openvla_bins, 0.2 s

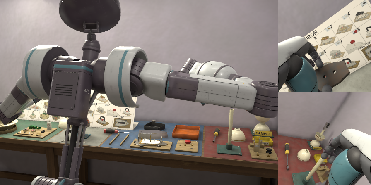R 372 34 1579, 21 89 40, 76 -40 50, 61, tips 21 17 153, 34 99 154, 9 99 154. L -364 36 1981, 0 95 32, -24 31 -92, 30, tips 24 -23 138, 25 -91 138, 9 -56 79. Base. Camera 677, 0 -98 -20

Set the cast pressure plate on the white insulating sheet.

128 128 128 128 128 128 131 128 128 128 128 128 128 128 128 128 161 134 111 128 128 127 32 128 128 128 128 128 128 128 128 128 128 128 128
